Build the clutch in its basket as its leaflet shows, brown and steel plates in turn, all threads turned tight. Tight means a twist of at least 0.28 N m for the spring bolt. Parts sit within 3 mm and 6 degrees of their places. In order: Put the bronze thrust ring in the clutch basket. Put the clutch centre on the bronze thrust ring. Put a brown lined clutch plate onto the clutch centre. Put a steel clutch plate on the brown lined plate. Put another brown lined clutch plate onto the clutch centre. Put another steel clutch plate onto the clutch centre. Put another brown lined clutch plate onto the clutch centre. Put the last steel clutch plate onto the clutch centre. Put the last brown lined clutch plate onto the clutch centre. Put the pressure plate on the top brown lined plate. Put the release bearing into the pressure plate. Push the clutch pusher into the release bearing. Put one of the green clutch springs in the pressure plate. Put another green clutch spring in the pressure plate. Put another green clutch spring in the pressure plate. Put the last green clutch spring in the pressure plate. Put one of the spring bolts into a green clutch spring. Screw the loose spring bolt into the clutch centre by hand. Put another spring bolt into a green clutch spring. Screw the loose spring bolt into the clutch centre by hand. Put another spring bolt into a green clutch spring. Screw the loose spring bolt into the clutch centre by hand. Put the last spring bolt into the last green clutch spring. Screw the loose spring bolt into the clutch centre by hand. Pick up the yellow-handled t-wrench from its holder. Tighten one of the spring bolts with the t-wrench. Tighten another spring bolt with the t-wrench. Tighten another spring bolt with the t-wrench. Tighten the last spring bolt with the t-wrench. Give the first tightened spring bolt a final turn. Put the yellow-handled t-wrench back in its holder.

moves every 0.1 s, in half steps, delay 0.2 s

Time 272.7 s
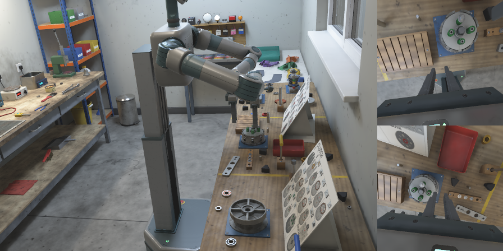C524 R568714690500600500502500400023e545628608 L547720738500600499479499402029e586642813

R456566411500402500500
R464562433500418500500
R477552458500440500500
R489534481500464500500
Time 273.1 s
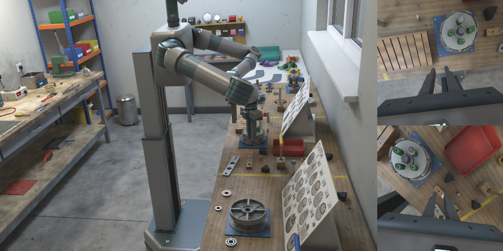C524 R561723675500600500553500415023e537627599 L547720738500600499479499402029e586642813

R495518494
hold
hold
hold
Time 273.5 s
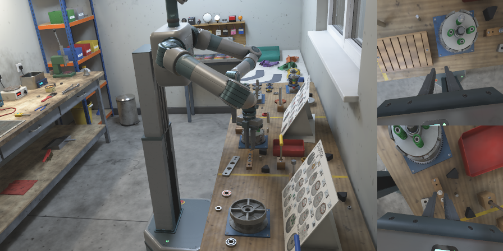C524 R559731669500600501574501433023e533628596 L547720738500600499479499402029e586642813

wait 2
R500498503e508494504
hold
R500498503
hold
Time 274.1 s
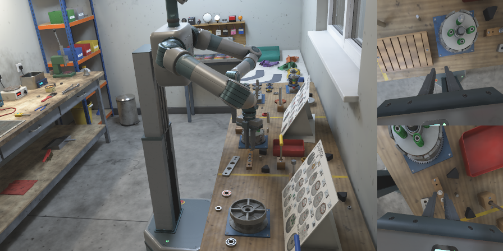C524 R559731669499600500574501433023e534627597 L547720738500600499479499402029e586642813

hold
hold
R497504502499492498500
R497512502499486498500
R497524502499482498500
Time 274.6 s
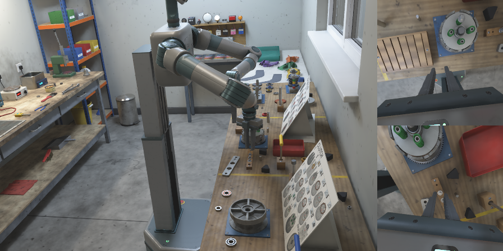C524 R559731669500600500575500434023e534627597 L547720738500600499479499402029e586642813

R498532501500482500500
R498532501
R498528501
hold
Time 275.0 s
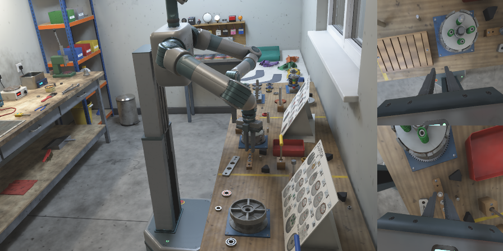C524 R559735669500600500581500441023e534629598 L547720738500600499479499402029e586642813

R498506501
hold
R498498501499500498477
hold
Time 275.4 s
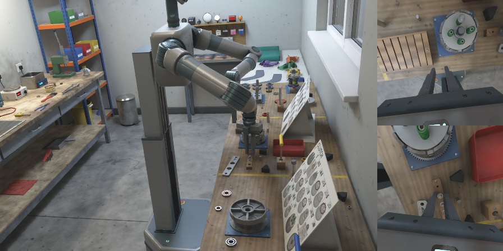C524 R559738669500600500582500442023e535631599 L547720738500600499479499402029e586642813

hold
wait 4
R498490501
R498482501
R498466501
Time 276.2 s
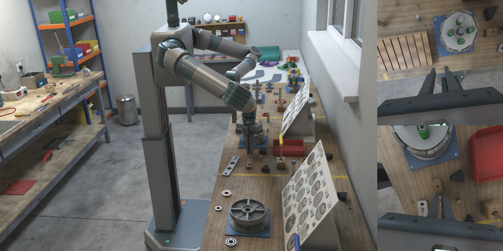C524 R559738669500600500582499442009e535631599 L547720738500600499479499402029e586642813

R498458501
R497458500
R497466500e505476496
hold
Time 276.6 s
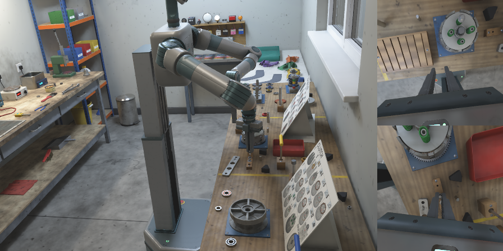C524 R559734670501600500582499442009e534629598 L547720738500600499479499402029e586642813

R498490501
hold
hold
R497494507500488500500 L506496515
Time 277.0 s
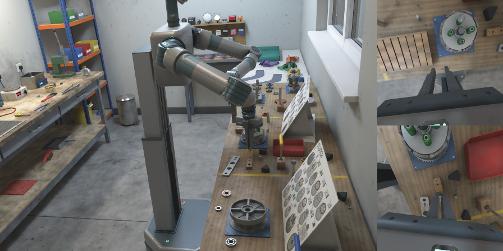C524 R559730669500600500582499442009e535626597 L547720738500600499479499402029e586642813

R499490513500474500500 L513494532
R502482526500450500500 L530490565
R503476538500430500500 L541488591e486450607
R502470548498410501500e554460540 L552484613502500499500
R503466552498398501500e558452547 L555482621
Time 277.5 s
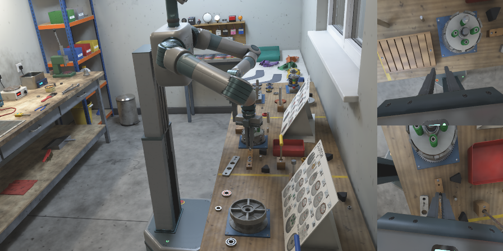C524 R559729671500600500589500454009e537624598 L549719743500600499479499402029e585640819

R503464555500390503500e561446554 L555482621
R503464552500388503500e559444558 L552482613
R503464552501386502500e555444559 L542486588
R503464552500386500500e553444563 L530490562
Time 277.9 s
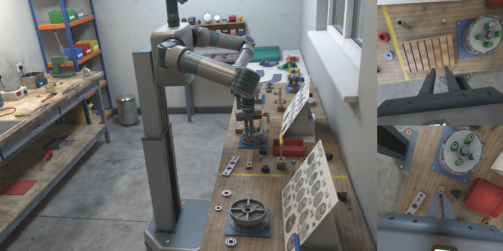C524 R560723680500600499599500510009e546617606 L559717763500600500479500402029e579629842

R503464552500386500500e550444565 L513494532
R504464554500386500500
R503464552501386502500 L498498501
R503462552501386502500
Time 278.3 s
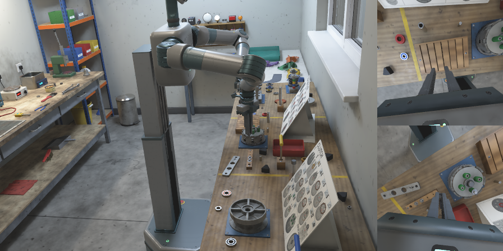C524 R561717689500600499570500571009e555607617 L565715776500600500479500402029e572622856

R503462552501386502500e534440567
R503464552500386500500e532442571 L497498500500498500500
R503464552500386500500e528440573
R503466552500386500500
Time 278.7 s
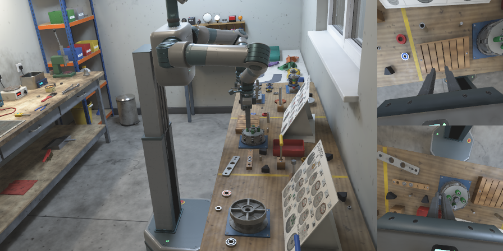C524 R562710699500600500500500600009e563594631 L565715776500600500479500402029e572622857

R503472549500388500500
R502480543500392500500
R501490536500398500500 L498498497
R499502530501406502500e511482546
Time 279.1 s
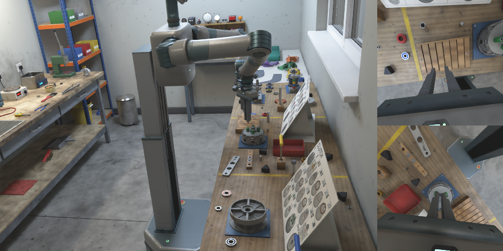C524 R563705709500600499437501578009e567586643 L565715777500600500480500402029e572622857

R500514520502418499500e509496533
R499520513502432499500
R497524507502444499500
R498526504500452500500
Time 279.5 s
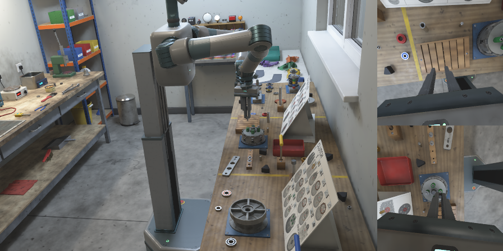C524 R563705714500600500408500538009e568584649 L565715776500600500480500402029e572622856

R498524501500460500500
R498520501500468500500
R497514500500480500500
R497506500
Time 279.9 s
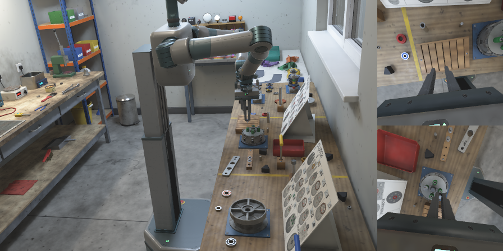C524 R563710715500600500400500507009e569586652 L565715776500600500480500402029e572622856

hold
hold
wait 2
R498498497
R496498495
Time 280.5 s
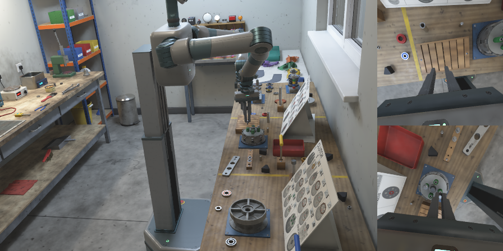C524 R563712715500600500400500499009e570587653 L565715776500600500480500402029e572622856

hold
hold
hold
hold
hold
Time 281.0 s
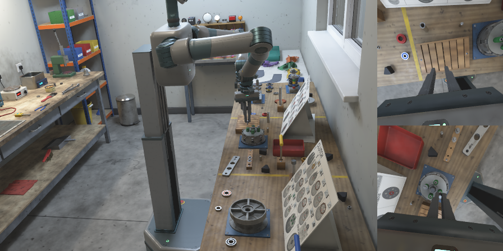C524 R563712715500600500400500499009e570587652 L565715776500600500480500402029e572622856

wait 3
R497508500
R497518500
R496524501
R496524498
R496522498
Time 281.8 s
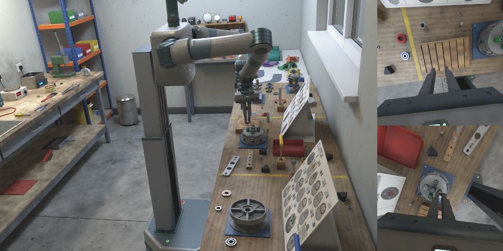C524 R563714715500600500400500499009e570589652 L565715776500600500480500402029e572621856

R496522498
R497518500
R497514500
hold
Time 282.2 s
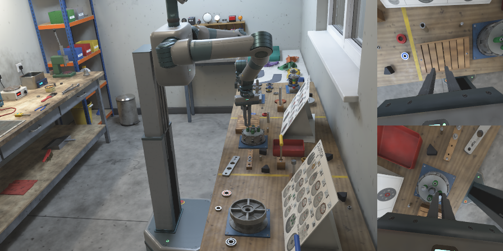C524 R563718715500600500400500499009e570592653 L565715776500600500480500402029e572621856

hold
R497504500500546500500e499516491
R497504500500594500500
R497504500502632499500
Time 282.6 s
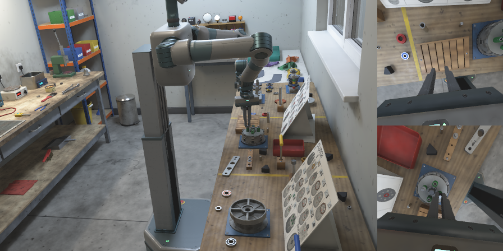C524 R563719715500600500400500500009e570594653 L565715776500600500480500402029e572621856

R497504500502642499500
R497504500502644499500e489556464
R497504500500644500500
R498504501500644500500
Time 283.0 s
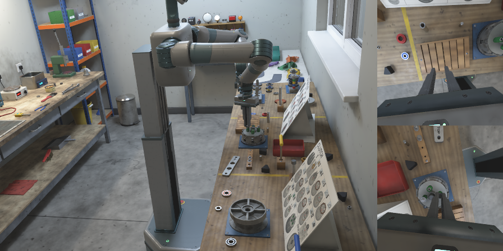C524 R563719715500600500426501567009e569600648 L565715776500600500480500402029e572622857

R498504501500644500500
R498504501502644499500e485552469
R498504501502644499500
R498504501502644499500
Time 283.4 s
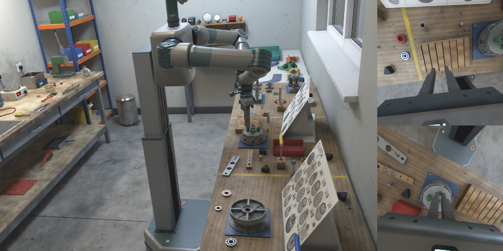C524 R563719715500600499513501599009e567611642 L565715776500600500480500402029e572622857

R499504498502644499500
R499504498502644499500e480554475
R499504498502644499500
R499504498500644500500
